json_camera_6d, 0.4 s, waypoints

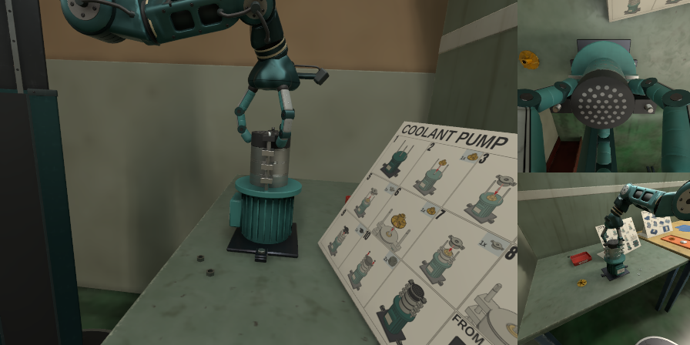R 24 -72 594, -5 97 23, -59 16 -79, 73, tips 0 -46 152, 38 22 152, -38 22 152. Base. Camera 287, 5 -97 -23
{"arm": {"position": [0.024, -0.072, 0.594], "rotation": [0.806, 0.175, -0.566, -0.591, 0.162, -0.790], "gripper": 0.073, "thumb": [0.000, -0.046, 0.152], "index": [0.038, 0.022, 0.152], "middle": [-0.038, 0.022, 0.152]}, "base": [0.000, 0.000, 0.000]}

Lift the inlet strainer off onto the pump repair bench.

{"arm": {"position": [0.025, -0.112, 0.581], "rotation": [0.799, 0.175, -0.575, -0.599, 0.163, -0.784], "gripper": 0.059, "thumb": [0.000, -0.030, 0.149], "index": [0.017, 0.010, 0.146], "middle": [-0.016, 0.010, 0.146]}, "base": [0.000, 0.000, 0.000]}
